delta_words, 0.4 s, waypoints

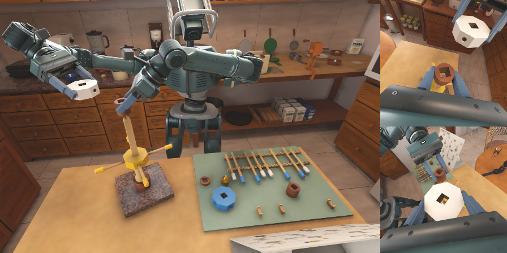R -323 224 547, 73 64 -22, -29 0 -96, 80. L -206 270 515, -75 65 -9, -11 1 99, 41. Base. Camera 655, -2 56 83, 100 3 0

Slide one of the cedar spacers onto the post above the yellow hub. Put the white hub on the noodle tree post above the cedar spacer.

R right 1 close 10 L right 2 down 117 cw 1 close 9
